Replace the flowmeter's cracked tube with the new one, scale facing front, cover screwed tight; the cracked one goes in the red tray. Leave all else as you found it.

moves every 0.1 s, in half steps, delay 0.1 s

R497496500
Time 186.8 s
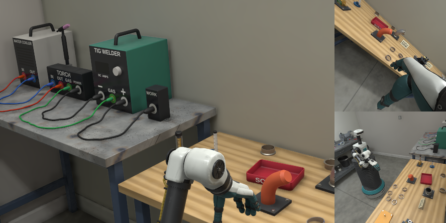C520 R530674530500600500567500574096t515488623i521606624m504606625r487607622l472604602e476689487

hold
Ri501500500r500489501l500498501
Ri502500500m501500500r500458494l502476507
Rm502500500r502437467l506446496
Rm502500500r503451448l507440468
Ri501500500r502479458l505463455
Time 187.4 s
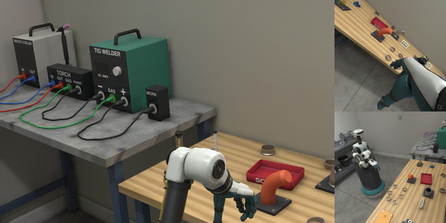C520 R530674530500600500567500574096t515488623i523605624m505606625r489549601l476560605e476689487

Rl501490466
Rl500501485
Rr500500498l501500496
R497492500r500500498l501500498
R496482498r500500498e500486497
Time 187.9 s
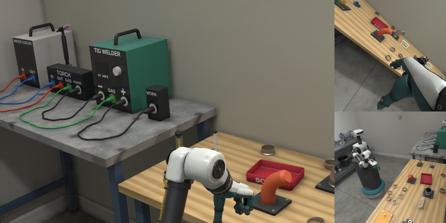C520 R530674530500600500567500574096t515488623i524605624m506606625r490539569l479538561e476689487

R494468500r500500498l500501498e496472496
R494454500501500499500l500501499e493456495
R494448500e492448497
R496440498r500501499e494442500
R497442500e496442501
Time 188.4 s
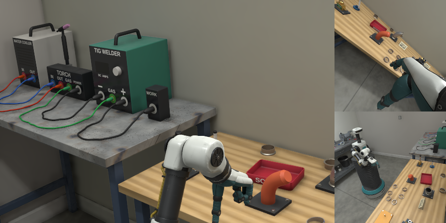C520 R530663530500600501567499574096t515488623i524605624m506606625r490539567l479539560e475679487

R499450501r500501499e494448500
R499456501e493452495
R497454500e493452495
R496454498e493452495
R496454501e495452497
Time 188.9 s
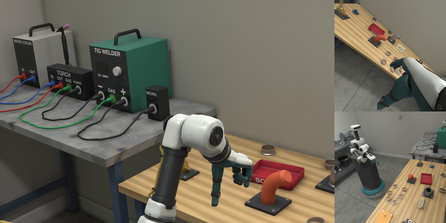C520 R530652530500600501567499574096t515488623i524605624m506606625r490540566l479539560e473666487

R496452501e495450497
R497450500e495448497
R497452500e496450496
R497454500e496452496
R497456500e496454496
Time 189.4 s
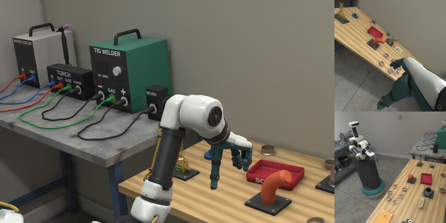C520 R530642530500600501567499574096t515488623i524605624m506606625r490540566l479539560e472656487

R497454500e497452497
R497458500e497456497
R497458500e497456497
R497456500e499456496
R496456501500500500500e499456496
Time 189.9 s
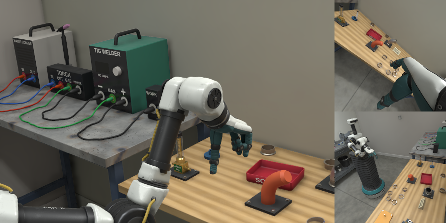C520 R530632530500600500567500574096t515488623i524605624m506606625r490540566l479539560e471645487

R496464501e497462494
R496478501e497476494
R497490500
hold
hold
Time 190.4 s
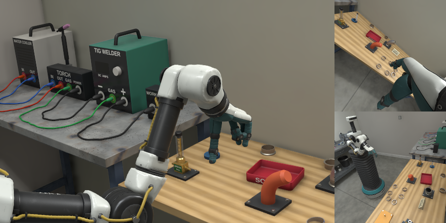C520 R530626530500600500567500574096t515488623i524605624m506606625r490540566l479539560e470638486

hold
hold
hold
E491512
E470538
E442572
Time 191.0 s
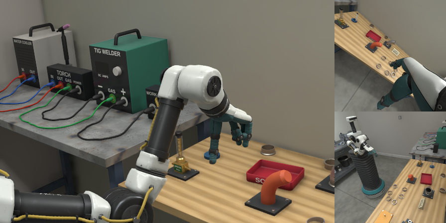C520 R530626530500600500567500574096t515488623i524605624m506606625r490540566l479539560e470638486

E419601
E406617
E408615
E425594
E452560
